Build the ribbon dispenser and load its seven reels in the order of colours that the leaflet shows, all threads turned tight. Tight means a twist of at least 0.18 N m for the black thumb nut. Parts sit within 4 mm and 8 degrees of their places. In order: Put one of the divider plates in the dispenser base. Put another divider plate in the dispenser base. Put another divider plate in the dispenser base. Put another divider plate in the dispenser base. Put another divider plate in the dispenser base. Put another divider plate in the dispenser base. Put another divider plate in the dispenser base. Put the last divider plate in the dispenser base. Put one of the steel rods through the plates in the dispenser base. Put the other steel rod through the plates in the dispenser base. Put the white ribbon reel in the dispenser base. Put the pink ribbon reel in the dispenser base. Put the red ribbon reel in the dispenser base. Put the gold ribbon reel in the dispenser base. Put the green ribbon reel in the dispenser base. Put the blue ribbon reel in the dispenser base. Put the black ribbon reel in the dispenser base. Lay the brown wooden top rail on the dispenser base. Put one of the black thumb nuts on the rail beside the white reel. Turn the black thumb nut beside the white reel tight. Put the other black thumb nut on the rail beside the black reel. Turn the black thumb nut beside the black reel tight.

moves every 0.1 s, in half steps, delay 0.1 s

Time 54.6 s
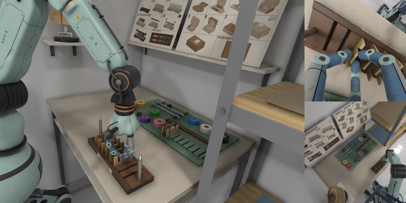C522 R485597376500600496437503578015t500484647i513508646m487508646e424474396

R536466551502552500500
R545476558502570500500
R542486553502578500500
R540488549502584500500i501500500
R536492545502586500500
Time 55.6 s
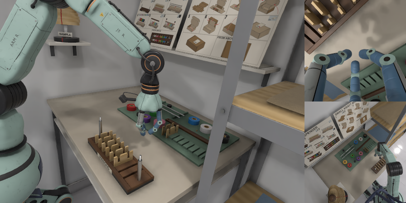C522 R503588400498600499557503582017t500484647i514508647m486508647e430479401

R531498540502584498500
R531500540502584498500
R531500540502584498500
R532502542500584498500
R532502544500584498500
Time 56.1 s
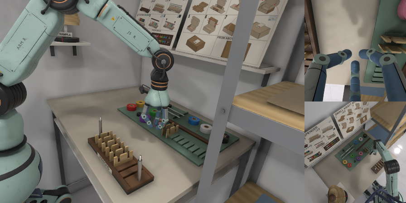C522 R512588411499600500598501518017t500484647i514508647m486508647e436483404

R536502545500584498500
R538504547500582498500
R543510555500582500500
R545516558502578500500
R536526545502554498500
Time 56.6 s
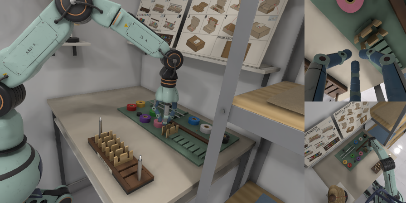C522 R522589424499600500582500443017t500484647i514508647m486508647e444490409

R523532530500526498500
R511522515500508498500
hold
hold
hold
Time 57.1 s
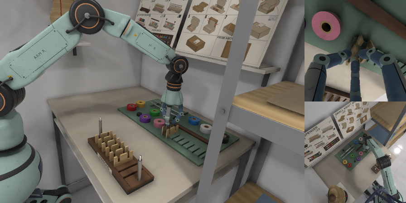C522 R527594431500600500565500424017t500484647i514508647m486508647e449496412

hold
R500508498
R500516498
R500524498
R498524500t500506500i496497500m504498500
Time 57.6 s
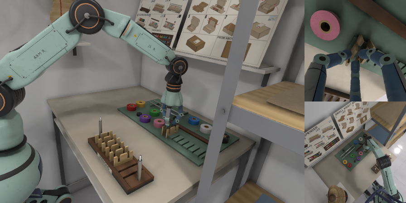C522 R527596431500600500565500424017t500484647i514508647m486508647e450497412

R500514500
R500504500t500506500i496497500m505497500
R500500500t500501500i495497500m505497500
Ri495497499m500499499
Rt500500499i494496499m499500499
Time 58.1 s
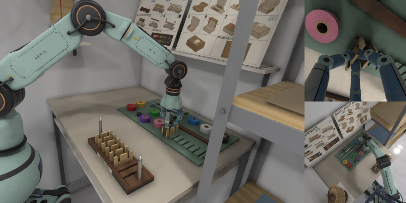C522 R527599431500600500565500424008t500488648i511507647m490506647e451498413

Ri496497499
Rt500511495i490493494m512493494
Rt500520490i482488486m522487487
Rt500525485i476484479m527484480
hold
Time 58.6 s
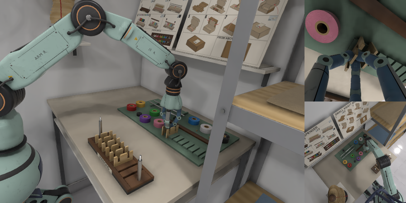C522 R527599431500600500565500424001t500489647i505505646m494505645e451498413

Ri476484479m524485480
R500496500t500522486
R500480496
R495460490
R485436469500502500500
R471420444
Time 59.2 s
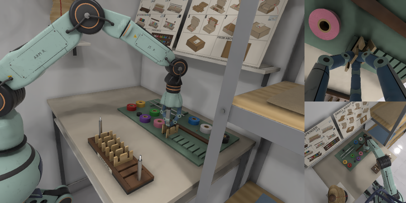C522 R527595430501600500565499424000t500490646i505504646m495505645e449496412

R464416427
R461418419
R459424415500502502500
R457430411
R454436407
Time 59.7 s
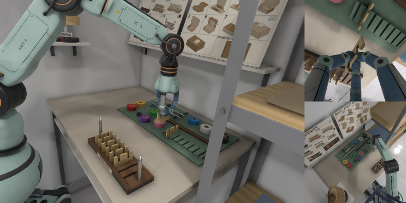C522 R518573411501600501564500423000t500490646i505504646m495505645e435482403

R454444403
R451456398498502502500
R449470394
R449498394
R451528398498502502500
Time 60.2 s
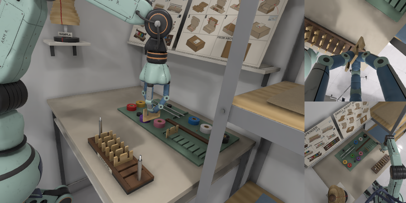C522 R505560385501600501563500422000t500490646i505504646m495505645e422473397

R461564417
R471592436
R483608459
R490610477
R495590490
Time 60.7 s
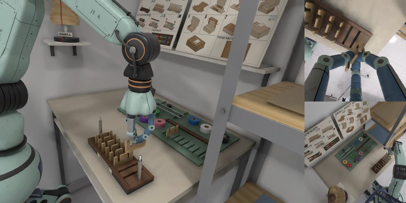C522 R496578365500600501562501422000t500490646i505504646m495505645e424474392

R498566496500502498500
R500534500
hold
hold
hold
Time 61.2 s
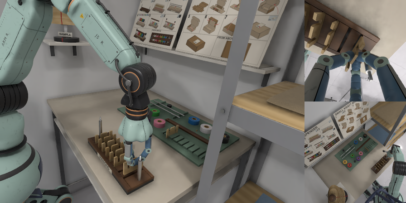C522 R495593363500600500562500421000t500490646i505504646m495505645e430478389

R500508500502500500500
R502516500504502502500
R502516498504502502500
R500510498
R498510500
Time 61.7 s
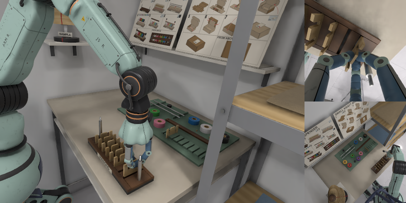C522 R495595363500600503561502421000t500490646i505504646m495505645e432479388

R500512502
R500512500
R500512500
R500508500
hold
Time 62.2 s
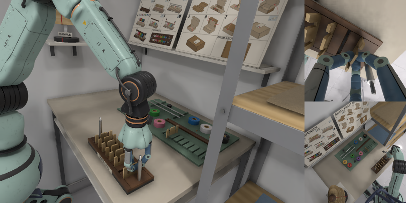C522 R495598363500600503561502421000t500490646i505504646m495505645e434480388

hold
Rt500512494i487492491m513492492
Rt500501500i499500500m501500500
Rt500498500i502501500m498501500
Rt500496500i503502500m496502500
Rt500494499i506503499m495502500
Rt500494500i506502500m494502501
Rt500498500m495501501
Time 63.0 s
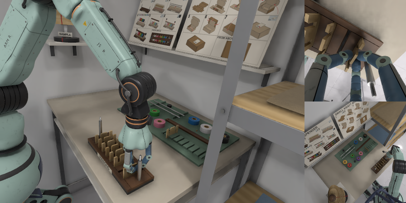C522 R495599363500600503561502421008t500485647i509507646m492507645e434480388

hold
R500490500i502500500m498500500
R500470502t500501500
R512452521t500501500
R531442554500498500500
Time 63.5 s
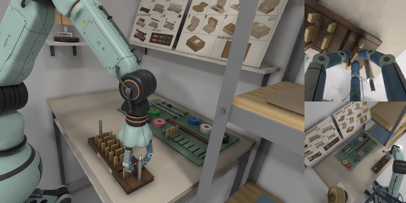C522 R495596363500600503561502421016t500483647i514508646m487508646e432479388

R549450584
R561466603498498500500
R568482615
R568494617500496500500
R568502615500496498500
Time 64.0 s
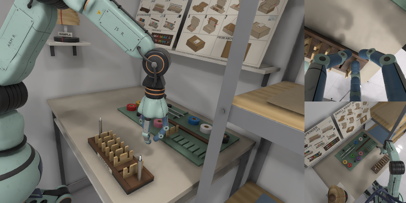C522 R508585386500600501562501422016t500484647i514508646m486508646e433479396

R568508617500496498500
R568516615
R567524611
R556534592500498498500
R535542561
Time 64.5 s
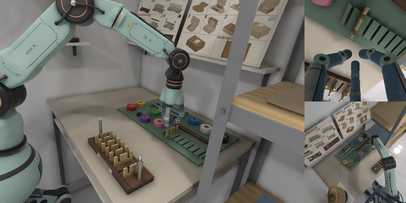C522 R526588417499600500564500423016t500484647i514508646m486508646e447492406

R519534533
R507516509
hold
hold
hold
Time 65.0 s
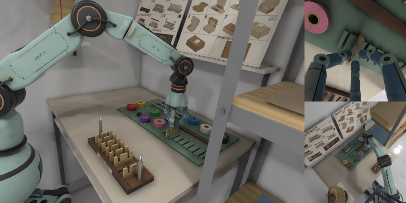C522 R531594426500600500565500424016t500484647i514508646m486508646e452498410

R502508500
R502518500
R500524500
R500524500t500505500i496498500m504498500
R500514500
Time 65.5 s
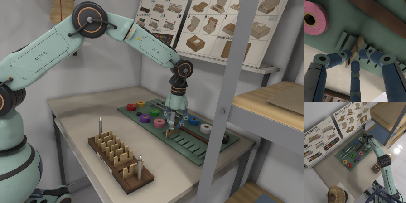C522 R532597426500600500565500424016t500484647i514508646m486508646e453499410

Rt500505500i496498500
Rt500501500i496497500m504497500
Ri500499500m504497500
Rm504497500
Rm505497499
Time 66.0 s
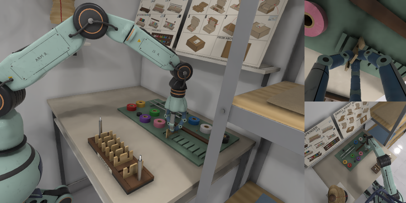C522 R532599426500600500565500424008t500487647i510506647m491506647e453500411

Rt500502499i499499499m501498499
Rt500510495i488493494m510493493
Rt500519490i479488486m519487485
Rt500524485i474485480m525484479
Rt500522486
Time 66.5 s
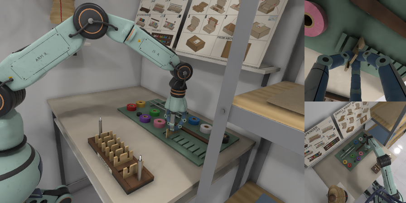C522 R532599426500600500565500424002t500489647i507505645m495505646e453500411

R500498498
R498480494
R491462487t500521487
R468454456
R446458424500502500500
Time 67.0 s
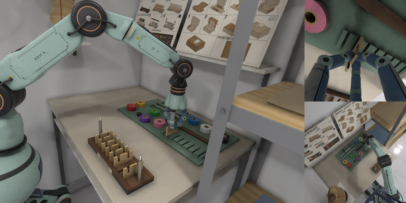C522 R531595425500600500565500424000t500490646i506505645m495505645e451498410

R432464407
R428474402500502502500
R427482400500502502500
R427488400
R425492398498502502500
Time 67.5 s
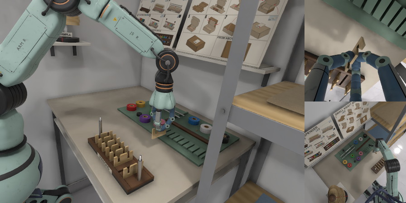C522 R514586401501600501564500423000t500490646i506505645m495505645e436482401

R425498398
R427510398498502502500
R432520405
R452534432498502500500
R475540464
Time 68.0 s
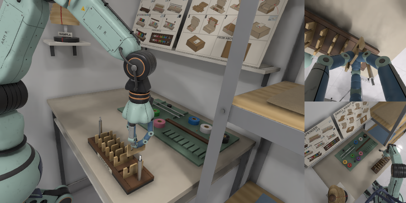C522 R494587374500600501563501422000t500490646i506505645m495505645e425475394

R489530485
hold
hold
hold
R500508500504500502500
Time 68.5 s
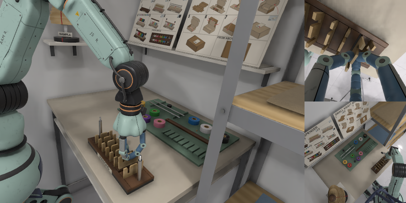C522 R490593369501600500562500422000t500490646i506505645m495505645e426475392

R500516500506500501500
R500516500506500501500
R500510500
R500510500
R500512500
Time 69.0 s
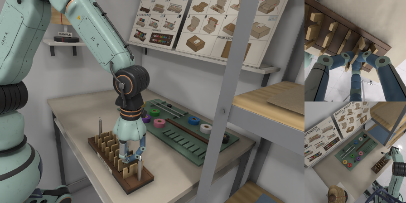C522 R490596369500600504562503422000t500490646i506505645m495505645e429477391

R500514500
R500512500
R500508500
hold
hold
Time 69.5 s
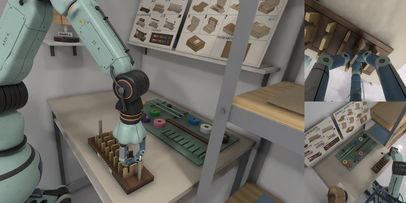C522 R490599369500600504562503422000t500490646i506505645m495505645e430478391

Rt500511494i488492492m513491491
Rt500499500i499500500m501500500
Rt500498500i502501500m498501500
Rt500496500i503502500m496502500
Ri503502499
Rt500497500m497501500
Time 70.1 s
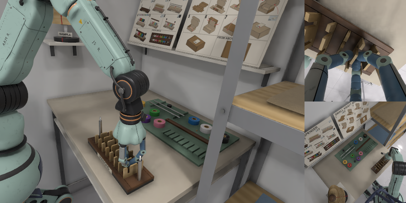C522 R490599369500600504562503422006t500487646i508506645m493506646e430478390

Rt500499500i503501500m496502500
Ri503501501m496502500
R500488502i503501502m496501501
R500468504t500499500i503501502
R506456528500504500500t500496500i505502501m495502501
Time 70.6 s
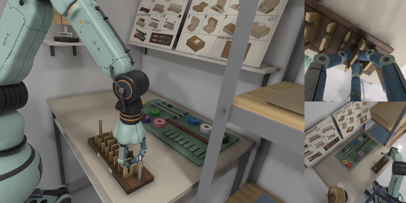C522 R490598369500600504562503422014t500484646i512508645m488508646e430477391

R518454567502514502500
R527460602506526503500i504501500
R532474620508538505500
R535484628513548507500m499500500
R533492630515554507500
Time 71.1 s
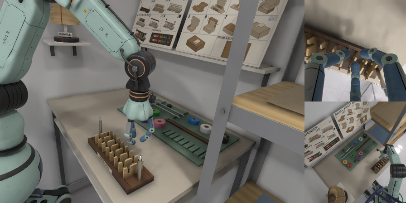C522 R495588389498600507547507412023t500480646i517510646m483510647e425475397

R533498630516558505500
R533502634518562503500
R533506632520564500500
R533508632520566498500
R535510632518566497500
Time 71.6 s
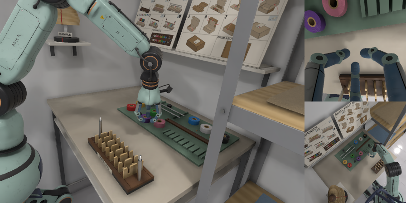C522 R504587425502598521494521402024t500480646i517510647m483510647e430479404

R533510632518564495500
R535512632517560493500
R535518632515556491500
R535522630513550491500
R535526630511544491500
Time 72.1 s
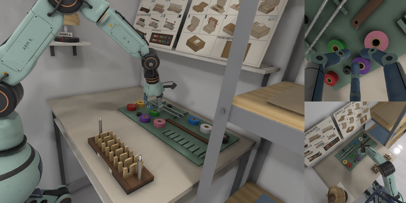C522 R514590460521594528445535424024t500480646i517510647m483510647e433484415

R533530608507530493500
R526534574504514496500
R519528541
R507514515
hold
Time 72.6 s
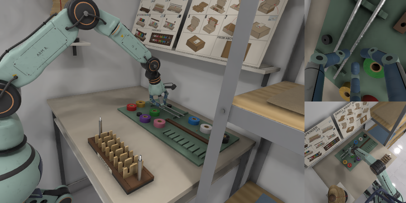C522 R521598485531592526430540441024t500480646i517510647m483510647e440494428

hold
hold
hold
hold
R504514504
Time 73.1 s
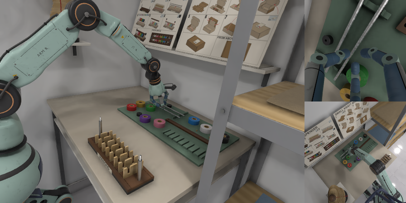C522 R522598485531591527431541441024t500480646i517510647m483510647e440495428

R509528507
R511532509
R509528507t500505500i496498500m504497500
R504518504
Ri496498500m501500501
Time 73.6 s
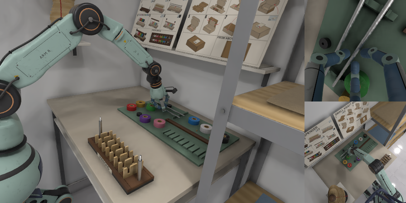C522 R523603486531591527431541441019t500481646i517509647m487507645e443498430

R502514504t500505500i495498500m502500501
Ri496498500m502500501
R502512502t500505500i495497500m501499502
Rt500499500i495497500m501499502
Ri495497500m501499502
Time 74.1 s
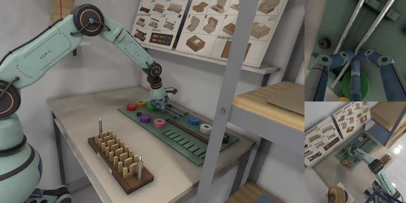C522 R523604487531591527431541441007t500487647i511507647m493505645e443499430

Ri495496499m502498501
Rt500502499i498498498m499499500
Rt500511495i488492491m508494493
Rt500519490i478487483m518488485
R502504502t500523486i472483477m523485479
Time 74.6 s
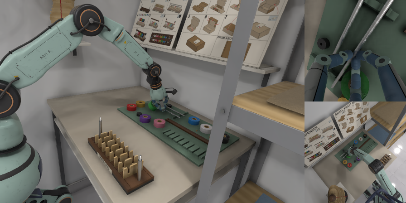C522 R523604487531591527431541441003t500487647i508505647m496504645e443499430

R498490498t500518490i477486483m519488485
R493472487t500513493i483489488m514490489
R478454458496500504500t500506497i486491490m512491491
R464444429493500511500t500507496i485490489m513490490
R457444413487500515500t500509496i484490488m515490489
